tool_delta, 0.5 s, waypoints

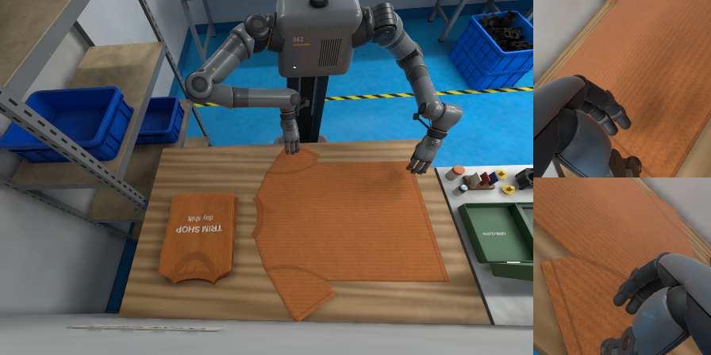R 51 903 655, 1 100 1, 9 1 -100, 39, tips 17 18 124, 26 74 125, 6 75 125, -15 75 121. L 539 902 535, -1 100 0, 43 0 90, 35, tips 17 -23 123, 26 -73 124, 6 -77 124, -15 -76 121. Base. Camera 957, -7 87 48, 100 8 0

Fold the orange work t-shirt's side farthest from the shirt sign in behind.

R499497502500500500501t500500500i500501500m500500500r500500500 L500500504500500500505t500505501i500498501m500502500r500500500 B500500500
